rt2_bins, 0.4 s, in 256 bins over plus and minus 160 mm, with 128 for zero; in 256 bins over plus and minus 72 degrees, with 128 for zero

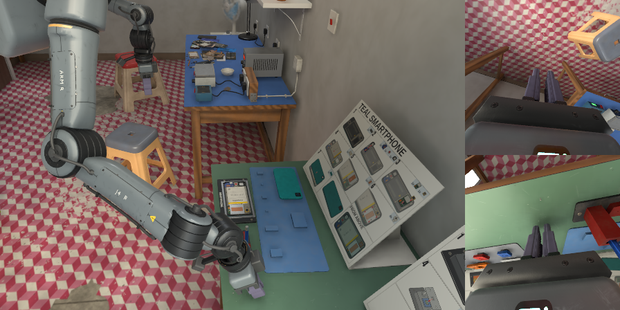R 13 -714 24, 26 -31 -91, 77 64 0, 9. L 455 71 137, -1 0 -100, 62 79 -1, 15. Base. Camera -405 -906 721, 68 44 -58, 56 -83 3

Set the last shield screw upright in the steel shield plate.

0 115 154 125 157 153 131 229 128 128 128 128 128 128 215 128 128 128
